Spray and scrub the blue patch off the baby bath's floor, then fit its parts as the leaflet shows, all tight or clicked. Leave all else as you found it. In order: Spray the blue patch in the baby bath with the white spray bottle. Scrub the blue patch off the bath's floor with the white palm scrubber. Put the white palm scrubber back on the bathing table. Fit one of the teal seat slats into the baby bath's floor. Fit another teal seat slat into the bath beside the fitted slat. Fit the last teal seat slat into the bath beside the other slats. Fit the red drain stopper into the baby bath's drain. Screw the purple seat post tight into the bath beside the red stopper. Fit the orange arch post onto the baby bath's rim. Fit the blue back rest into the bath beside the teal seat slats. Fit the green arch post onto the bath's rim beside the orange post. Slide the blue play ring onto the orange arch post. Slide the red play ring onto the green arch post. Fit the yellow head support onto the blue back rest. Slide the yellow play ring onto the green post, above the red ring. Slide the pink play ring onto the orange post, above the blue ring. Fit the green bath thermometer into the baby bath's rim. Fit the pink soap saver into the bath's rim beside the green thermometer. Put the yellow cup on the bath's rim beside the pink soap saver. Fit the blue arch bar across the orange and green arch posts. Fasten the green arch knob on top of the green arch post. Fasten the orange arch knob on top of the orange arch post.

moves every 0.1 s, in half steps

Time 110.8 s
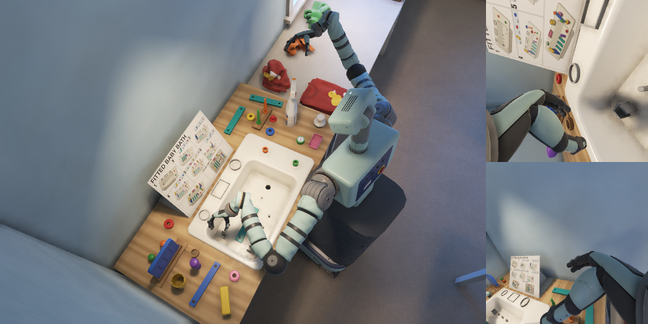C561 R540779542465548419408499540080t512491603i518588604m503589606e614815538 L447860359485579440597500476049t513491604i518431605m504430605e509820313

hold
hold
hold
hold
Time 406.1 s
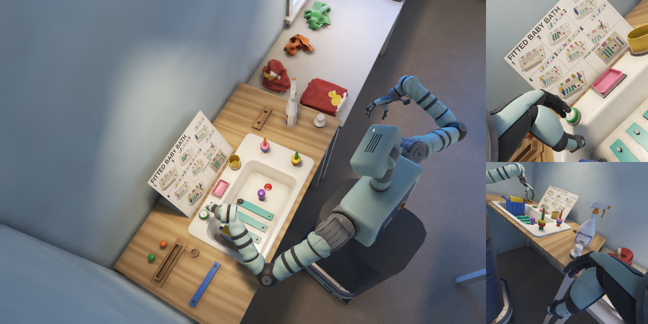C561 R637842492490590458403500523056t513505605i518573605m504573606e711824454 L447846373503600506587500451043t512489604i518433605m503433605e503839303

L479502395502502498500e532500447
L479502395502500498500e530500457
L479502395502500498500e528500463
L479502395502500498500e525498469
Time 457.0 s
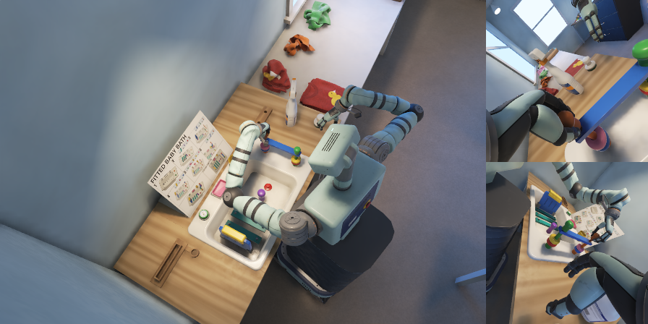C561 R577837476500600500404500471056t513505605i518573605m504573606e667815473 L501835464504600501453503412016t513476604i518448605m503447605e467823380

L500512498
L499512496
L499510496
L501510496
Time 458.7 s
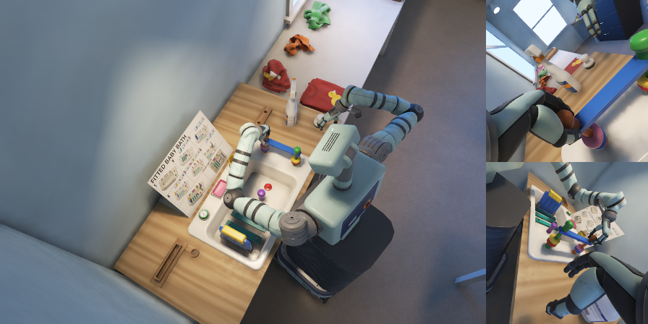C561 R577837476500600500404500470056t513505605i518573605m504573606e666815473 L501839464504600501453503412024t512480605i518443606m503443606e467826379

Lm501493500
L500498498i499497500
L500480498e502492509
L501464496t500495500i499504500m500504500
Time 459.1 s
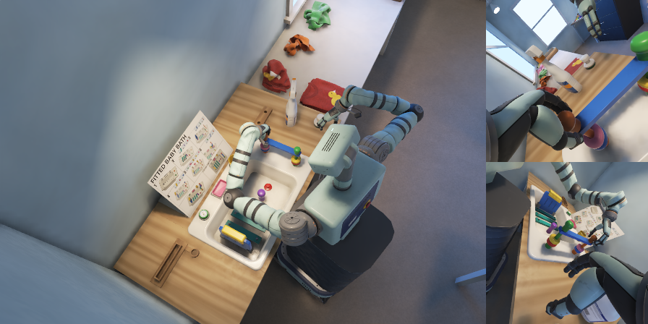C561 R577837476500600500404500470056t513505605i518573605m504573606e667815473 L501837464504600502453503412036t512485604i518436606m504436606e468825380

L503460497499500504500t500494500i500506500m500509500
L501462496498500508500i500507500m500506500
L501480496499500506500t500495500i500507500m500506500
Lt500496500m500505499
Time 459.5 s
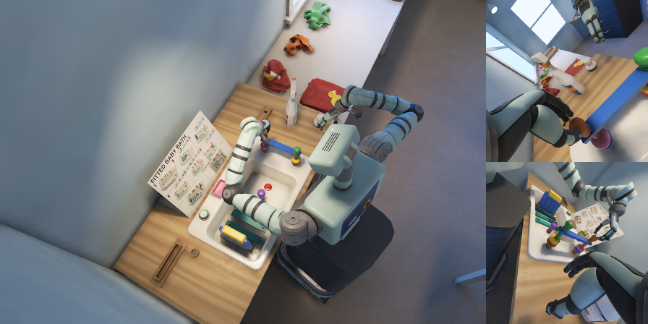C561 R577837476500600500404500470056t513505605i518573605m504573606e667815473 L501830464500600501453501412023t512479604i518443606m504443606e467819382

Lt500496500
Lt501494499i500506499m500503499
Lt502480493i500515495m500507497
Lt500496499i500503499m500501500
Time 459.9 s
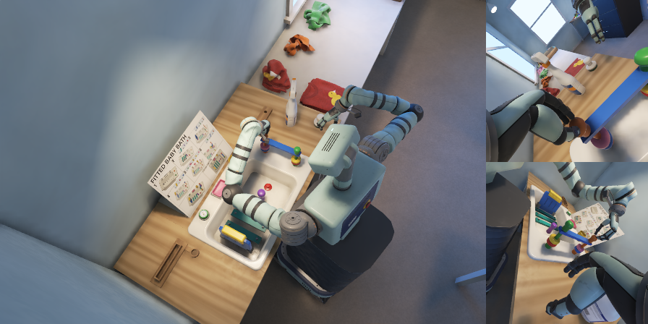C561 R577837476500600500404500470056t513505605i518573605m504573606e666815473 L501830464500600501453501412009t513471603i518451605m504448604e467819382

Lt499503501i500496501m500499501
hold
Li500495501
L498512498t500503501m500499500
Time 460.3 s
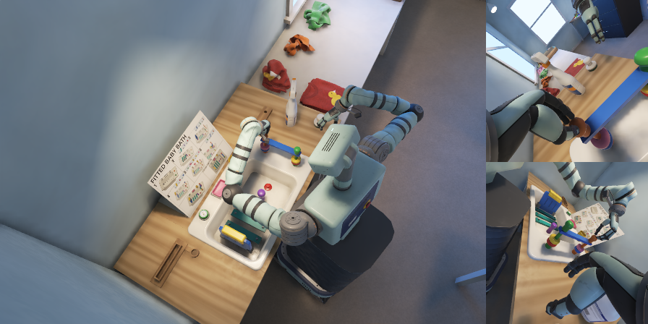C561 R577837476500600500404500471056t513505605i518573605m504573606e667815473 L501830464500600501453501412013t512473604i518448605m504447605e467819382

L500524498
L501526496
L499526496
L497528495m500498503
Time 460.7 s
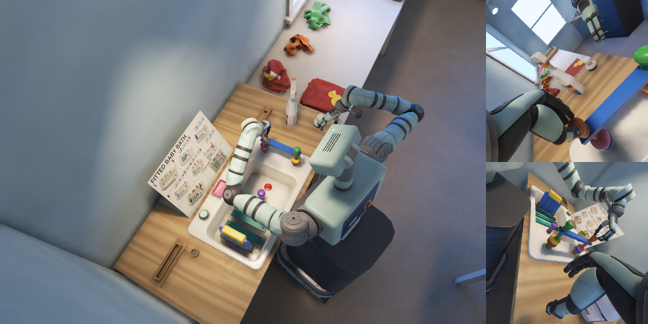C561 R577837476500600500404500471056t513505605i518573605m504573606e666815473 L502831464500600502453502412014t512475605i518447605m504448602e467820382

L497528495m500497504
L497530495t501500500m500497505
Lt501497500i500501500m500495504
L497530495t501493498i500504499m500497503
hold
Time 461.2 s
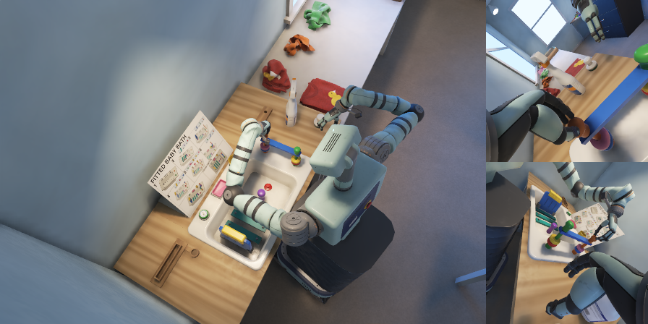C561 R577837476500600500404500471056t513505605i518573605m504573606e666815474 L502831464500600502453502412014t512474604i518447605m503448602e467821382

hold
Lm500498503
hold
hold
L498516498t501495499i500503499
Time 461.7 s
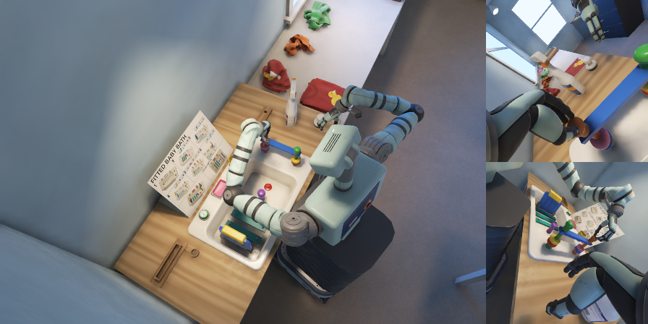C561 R577837476500600500404500470056t513505605i518573605m504573606e666815474 L501831464500600502453502412013t512473604i518447605m503447602e467821382

L498502498t501500500i500500499m500497503
L498478498t501510501i500491500m500491503
L500448498498500500500t500519501i500483501m500484502
L503416497498500502500t500523501i500479501m500481501
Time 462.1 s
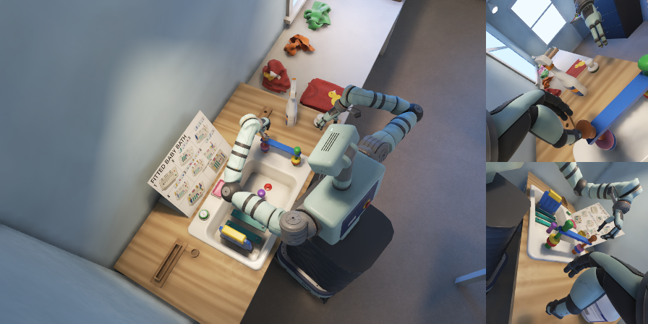C561 R576837477500600500404500470056t513505605i518573605m504573606e666815473 L501823464500600500453500412034t513483605i518437606m503436605e466815383

L503400497t500518500i500484500m500485500
L502408498498500502500
L500428498
L498462498
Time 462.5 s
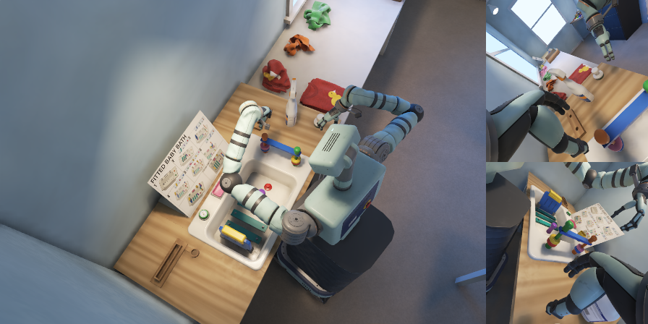C561 R577837476500600500404500470056t513505605i518573605m504573606e667815473 L501804464499600498453498412060t513497605i518425605m503424605e467799386

L498490498
hold
hold
hold
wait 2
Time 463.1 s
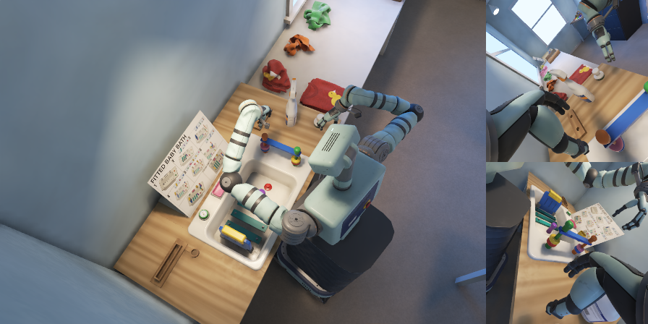C561 R577837476500600500404500470056t513505605i518573605m504573606e667815473 L501804464499600499453498412061t513497604i518425605m503424605e467798387

L499504496
Le505506507
hold
L500502498
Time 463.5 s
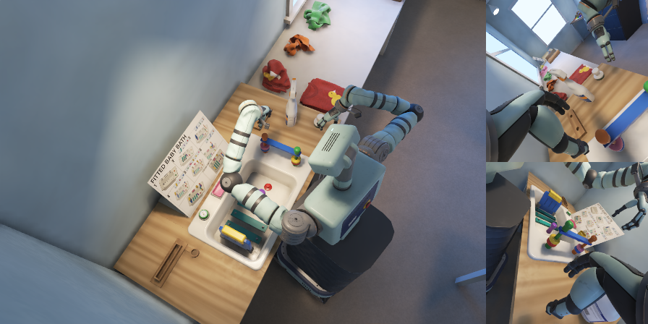C561 R577837476500600500404500470056t513505605i518573605m504573606e667815473 L501804464499600499453498412061t513497604i518425605m503424605e467799387

hold
hold
hold
hold
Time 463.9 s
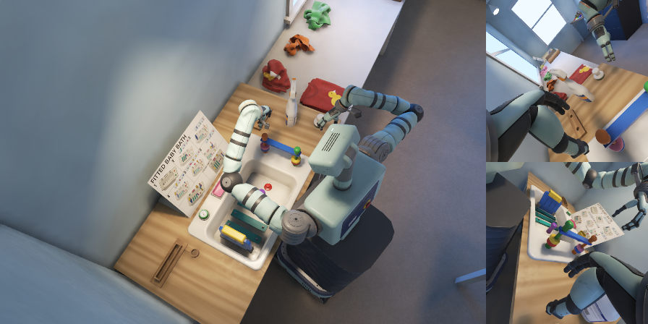C561 R577837476500600500404500470056t513505605i518573605m504573606e667815473 L501804464499600499453498412061t513497604i518425605m503424605e467799387

hold
hold
hold
hold
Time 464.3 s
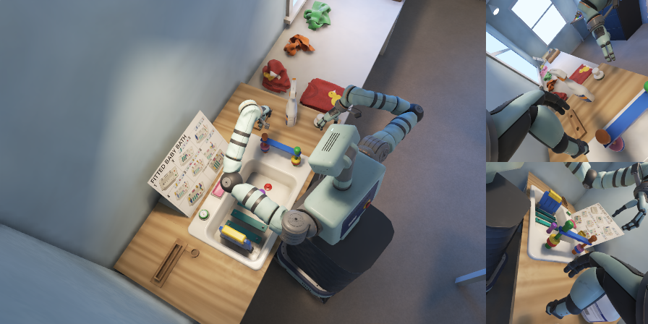C561 R577837476500600500404500470056t513505605i518573605m504573606e667815473 L501804464499600499453498412061t513497604i518425605m503424605e467799387

done
